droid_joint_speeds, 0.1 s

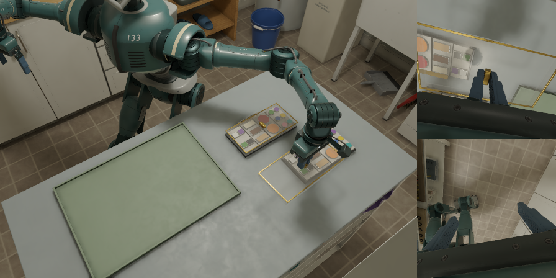R joints 49 82 -22 125 -78 115 -137, 310 -367 170, 0 0 -100, 0 -100 0, 110. L joints 80 108 -67 75 89 -104 33, 212 702 150, 0 0 -100, 91 -42 0, 12. Torso joints 339. Base. Camera 812 702 958, -54 -28 -79, -47 88 0

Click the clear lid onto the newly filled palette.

[0.04, 0.02, -0.04, 0.00, 0.01, -0.01, 0.00, 0.00, 0.04, 0.58, -0.42, 0.10, 0.13, 0.29, -0.55, 0.94, -0.002, 0.000, 0.000, 0.00]
